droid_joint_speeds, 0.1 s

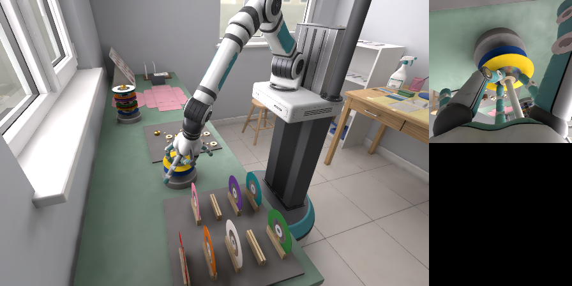R joints -29 43 95 -28 44 110, 607 206 94, 18 -27 -95, 45 -83 33, 47, tips 0 2 141, 109 -35 131, 29 37 148, -28 36 147, -112 -37 129. Torso joints 650. Base. Camera 720 864 606, -29 -79 -54, -94 33 2

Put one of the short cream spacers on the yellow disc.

[-0.02, -0.01, 0.00, 0.01, 0.02, 0.01, 0.69, 0.000, -0.066, 0.014, 0.000, 0.000, 0.000, -0.018, -0.008, -0.005, 0.011, -0.005, -0.005, 0.000, 0.000, 0.000, 0.000, 0.000, 0.000, 0.00]
